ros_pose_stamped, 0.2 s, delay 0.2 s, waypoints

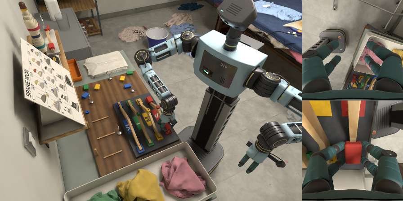R 372 -73 81, -1 1 -100, -96 28 1, 27, tips 18 -20 130, 19 23 131, -19 22 131, -19 -21 130. L 359 380 292, 0 0 -100, 100 0 0, 54, tips 18 35 131, 19 -35 131, -19 -34 131, -19 35 131. Base. Camera 922 362 1091, -46 -48 -75, -74 68 2
right_pose: {position: {x: 0.3716, y: -0.0732, z: 0.0814}, orientation: {x: 0.600, y: -0.800, z: -0.005, w: 0.001}}
right_gripper: {position: 0.0270}
right_thumb: {thumb_x: 0.0183, thumb_y: -0.0204, thumb_z: 0.1300}
right_index: {index_x: 0.0186, index_y: 0.0229, index_z: 0.1309}
right_middle: {middle_x: -0.0186, middle_y: 0.0223, middle_z: 0.1306}
right_ring: {ring_x: -0.0186, ring_y: -0.0211, ring_z: 0.1304}
left_pose: {position: {x: 0.3593, y: 0.3799, z: 0.2918}, orientation: {x: -0.709, y: -0.705, z: 0.002, w: 0.001}}
left_gripper: {position: 0.0541}
left_thumb: {thumb_x: 0.0184, thumb_y: 0.0353, thumb_z: 0.1311}
left_index: {index_x: 0.0186, index_y: -0.0350, index_z: 0.1308}
left_middle: {middle_x: -0.0186, middle_y: -0.0344, middle_z: 0.1308}
left_ring: {ring_x: -0.0186, ring_y: 0.0350, ring_z: 0.1310}
base: {forward: 0.0000, left: 0.0000, turn_left: 0.000}

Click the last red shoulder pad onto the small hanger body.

right_pose: {position: {x: 0.3717, y: -0.0746, z: 0.0704}, orientation: {x: 0.600, y: -0.800, z: -0.005, w: 0.001}}
right_gripper: {position: 0.0130}
right_thumb: {thumb_x: 0.0183, thumb_y: 0.0036, thumb_z: 0.1200}
right_index: {index_x: 0.0186, index_y: -0.0171, index_z: 0.1079}
right_middle: {middle_x: -0.0186, middle_y: -0.0161, middle_z: 0.1086}
right_ring: {ring_x: -0.0186, ring_y: 0.0163, ring_z: 0.1095}
left_pose: {position: {x: 0.3594, y: 0.3803, z: 0.2915}, orientation: {x: -0.710, y: -0.704, z: 0.000, w: -0.002}}
left_gripper: {position: 0.0545}
left_index: {index_x: 0.0186, index_y: -0.0366, index_z: 0.1309}
left_middle: {middle_x: -0.0186, middle_y: -0.0347, middle_z: 0.1308}
left_ring: {ring_x: -0.0186, ring_y: 0.0348, ring_z: 0.1304}
base: {forward: -0.0001, left: -0.0001, turn_left: 0.000}
